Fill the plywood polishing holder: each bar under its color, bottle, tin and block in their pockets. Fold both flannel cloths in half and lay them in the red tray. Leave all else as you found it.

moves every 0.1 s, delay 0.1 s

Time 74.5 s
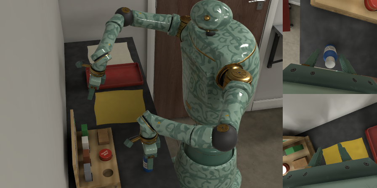C539 R440770581470595500497499600050e479704649 L506793499500600501482500598064e569723465

hold
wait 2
L500499500500500500496
hold
L500499501
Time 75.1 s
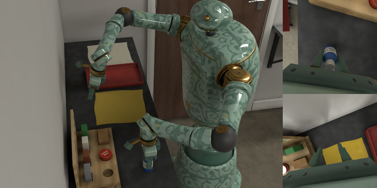C539 R440770581470595500497499600050e479704649 L506795499500600501482499598038e568724465

hold
L500497500
L500491500
L498483500
L489474497
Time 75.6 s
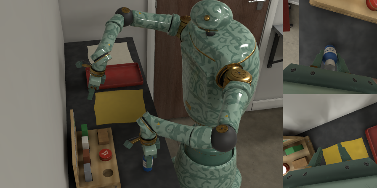C539 R440770581470595500497499600050e479704649 L506793499500600501482499598038e568723465

L476469494
L463476491
L454486488499500501500
L451492488
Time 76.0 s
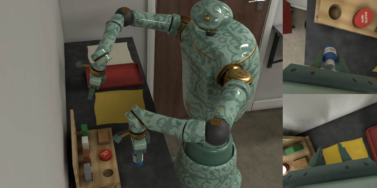C539 R440770581470595500497499600050e479704649 L493782496501600501482499598038e562718467

L451496487
L453499488
L457503489
L470508493
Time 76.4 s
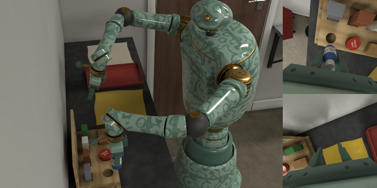C539 R440770581470595500497499600050e479704649 L473781490501600501482499598038e546719477

L485512496
L494508498
L499502499
hold
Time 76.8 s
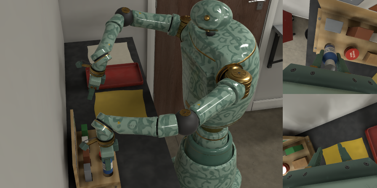C539 R440770581470595500497499600050e479704649 L466785488500600500482500598038e538723484

hold
hold
L501504500
L501510499
L500512499
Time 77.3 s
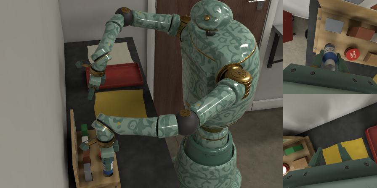C539 R440770581470595500497499600050e479704649 L466786488500600500482500598038e539723484

L500511500
L501511501
L501509500
L500505500
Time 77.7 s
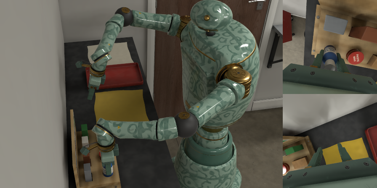C539 R440770581470595500497499600050e479704649 L466792488500600500482500598038e538726484

hold
hold
hold
R504505505500499500500 L501499500500500500516
R509510512500498499500 L501497500
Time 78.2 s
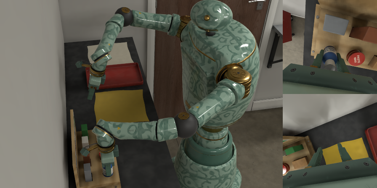C539 R440770581470595500497499600050e479704649 L466792488500600500482500598038e538727485

R515515521500497497500 L501491500
R520520528500495496500 L500482501
R520528527500495497500 L500471501e500482499
R516532522500497498500 L501462502
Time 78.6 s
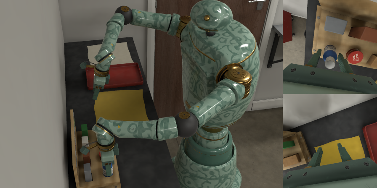C539 R445776590473596498492500600050e478707658 L466789488500600500482500598054e538725484

R511527514 L504461511
R506519508500499499500 L507466522500500500496
R503509504 L511480535500501501500
R501502502 L514493545500501501500
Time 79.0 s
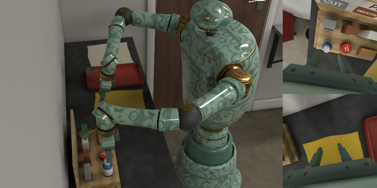C539 R450788597475597497489500599050e478713665 L467773493499600500482500598051e540715483

L515500550500501501500
L514503551500501501500
L514505551500500501500
L515505550500500501500
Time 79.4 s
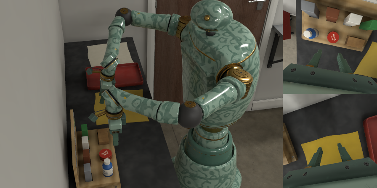C539 R450789597476597497488500599050e478713665 L473772514497600499484500599050e540712483

L515504550500501502500
L515504550
L515505550501501501500
L514505550501501501500
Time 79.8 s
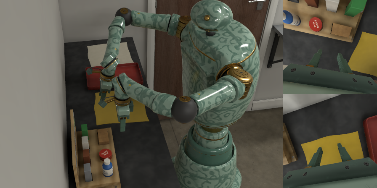C539 R450789597476597497488500599050e478713665 L479774536495600498484501599050e536710488

L514504550500501501500
L514504550500501502500
L514504550500501502500
L515504549500501501500
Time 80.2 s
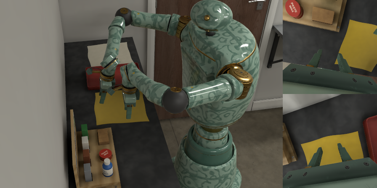C539 R450789597476597497488500599050e478713665 L485776558493600498486500599050e528709499

L515505549500501501500
L514506549501501502500
L513510548501501502500
L513514545500501502500
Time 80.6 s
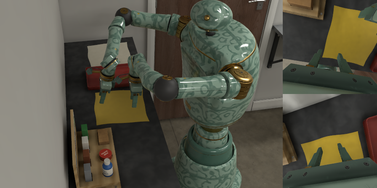C539 R450789597476597497488500599050e478713665 L491778580491600498487500599050e522707514

L512519541
L511521536500501501500
L508518526
L505513516501501501500
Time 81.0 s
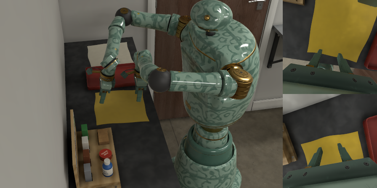C539 R450789597476597497488500599050e478713665 L496786598489599498488501599050e517711531

L502507507
L501502502
hold
hold
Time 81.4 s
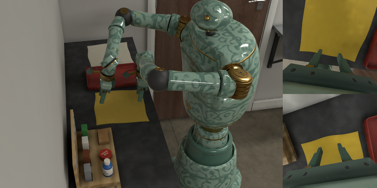C539 R450789597475597497488500599050e478713665 L497790602488599499489500599050e517714535

hold
R501508499 L500508500500499500500
R501517499500499500500 L500516500
R501523499 L500522500500498500500
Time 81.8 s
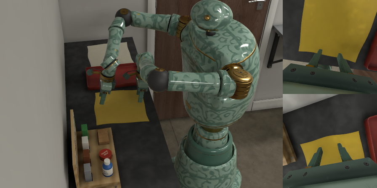C539 R450791597476597497488500599050e478714665 L498793603488599498488500599050e517715535

R501525498499499500500 L500525500
R501522499 L500522500
R501516500500499501500 L500516500
R501508500 L501508501
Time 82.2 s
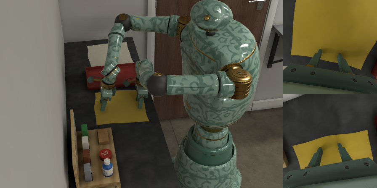C539 R450801596476597497487500599050e478720663 L497802602489599498486500599050e516721536

R501505500
L501504500500500500500
hold
hold
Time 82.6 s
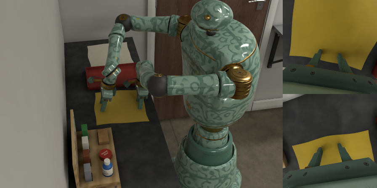C539 R450801596474597496487500599049e478720663 L497803603487599499486499599050e516722536

R501505500500500499494 L501505500499500499494
R501506500
R501506501501500499494 L501506500499500500494
hold
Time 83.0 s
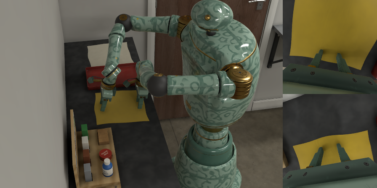C539 R450801596475597496487501599040e478721663 L497803603488599499486499599040e516722536

R501506501500500499494 L501506498499500499494
hold
R500506502501500499494 L501506498499500500494
hold
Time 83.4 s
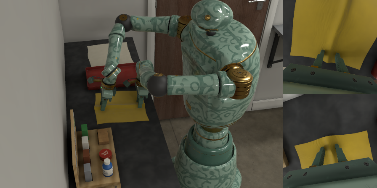C539 R450801596475597496487501599030e478721663 L497803603488599499486499599030e516722537

R500506501501500500494 L500506498499500499494
hold
R500506502501500499494 L500506499499500500494
hold
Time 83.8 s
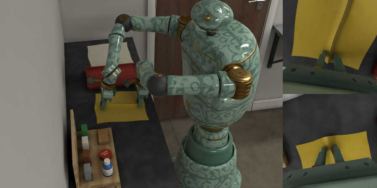C539 R450801596475597496486501599019e478721663 L497803603488599499486499599021e516722537

R500506502501501500494 L500506498499500500494
hold
R500506503501500499495 L500506498499500499494
hold
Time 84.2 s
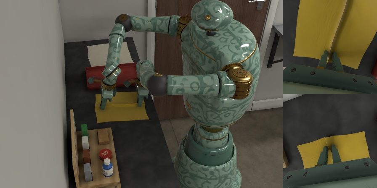C539 R450801596475597496487501599010e478721663 L497803603487599499486499599012e516722537

R500506503501500499497 L500506499499500500496
hold
R500506502501500500497 L500506498500500500497
hold
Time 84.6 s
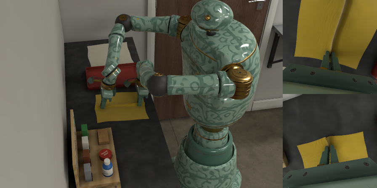C539 R450801596475597496486500599002e478721663 L497803603487599499486500599002e516722537

hold
R500498501 L500498499
R500489501 L500488499499500499497
R500473500500501500504 L500472500
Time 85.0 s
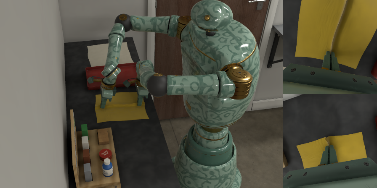C539 R450801596475597497486500599002e478720663 L497802603488599499486499599002e516722536

R501459500 L502460500
R501452500 L502453500500500500504
R500451500 L500451500
R500453500 L500453500e505473497
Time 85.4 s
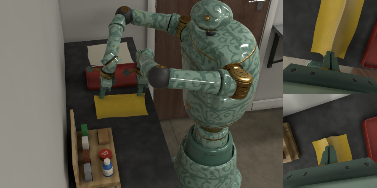C539 R450783596475597496487500599002e479711665 L497784603488599499486499599002e517711535

R500456500 L501457501
R500467500 L501467500
R500479500 L500478500
R499490499 L500490500
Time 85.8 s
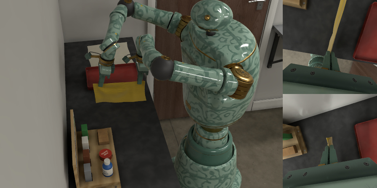C539 R451766597475597497487500599002e481701667 L497767603488599499486500599002e520700534

hold
R500499500
hold
hold
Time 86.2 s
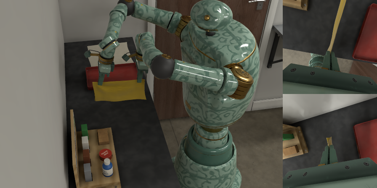C539 R450765596475597497487500599002e481699667 L497766603488599499486500599002e520698534

hold
R500501500
hold
hold
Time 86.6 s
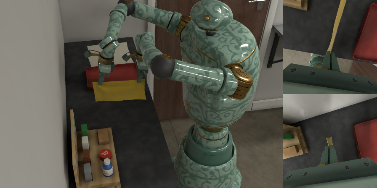C539 R450765596475597497487500599002e481700667 L497766603488599499486500599002e520698534

L501500500
hold
hold
B500499498
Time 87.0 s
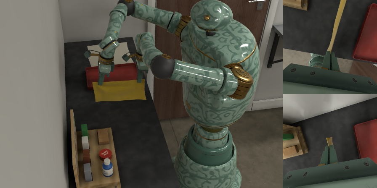C539 R450765596475597497487500599002e481700667 L497766603488599499486500599002e520698534

B502493489
B504482475
B506471460
B507463447
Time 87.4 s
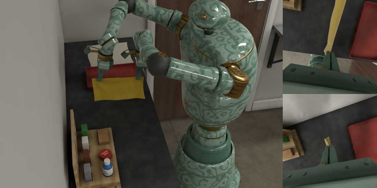C539 R448765607475597499492499600002e482699674 L495766611488599500491499600002e516698539

B508457438
B509453432
B509451431
B509453433
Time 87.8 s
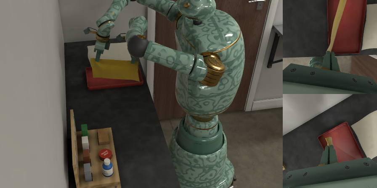C539 R442765654475597503511500599002e488700710 L489766648488599502511500599002e497698571

B508457439
B507464448
B505472461
B504483475
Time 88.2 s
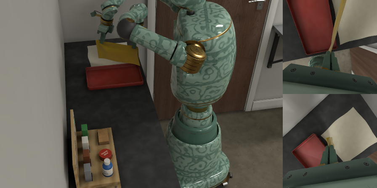C539 R445765696476597507528500596002e501700744 L491766682489599503528500596002e484698607

hold
hold
hold
hold
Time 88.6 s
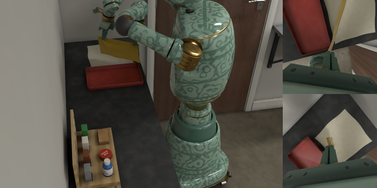C539 R446765701476597508531500595002e505700752 L491766687489599504530500595002e482698615

hold
hold
hold
hold
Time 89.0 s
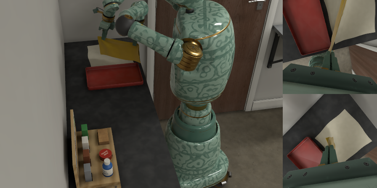C539 R446765702476597508531500595002e505700752 L491766687489599504530500595002e482698615

hold
hold
R500499491500498500500 L501500494500498500500
R498500481500496500500 L501500488500496500500
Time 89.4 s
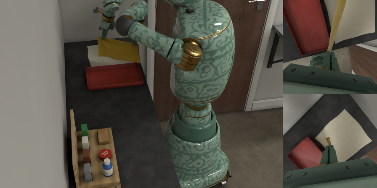C539 R446765702476597508531500595002e505700752 L491766687489599504530500595002e482698615

R496500469500493500500 L500499479500493500500
R496500458500491500500 L499500472500491500500
R496501451500489501500 L500501468500489499500
R495500448500488501500 L499500467499488499500
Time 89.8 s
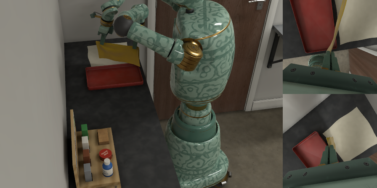C539 R445765686476597505520500598002e500699743 L491766677488599503519499598002e481695608

R496500447499488500500 L499500467499488500500
R497500447499488500500 L498500466499489500500
R497500447500488501500 L498500466500489500500e498495470
R497500448500488501500 L497500467500488500500
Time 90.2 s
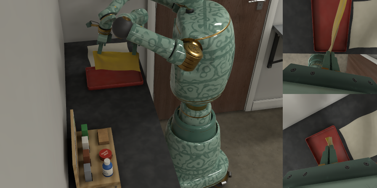C539 R443765663476597500502500600002e493700727 L490766662488599500501500600002e480691596

R497500450499489500500 L497500468499488500500
R498500454499490500500 L498500471499490500500
R499500465500492501500 L498500479500492500500
R500500477500495501500 L499500486500495500500
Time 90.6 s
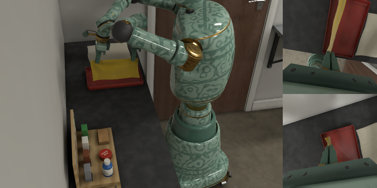C539 R442766642476597497486500599002e489702709 L489767649488599498485500599002e480688584

R500500489499497500500 L500500493499497500500
hold
hold
hold
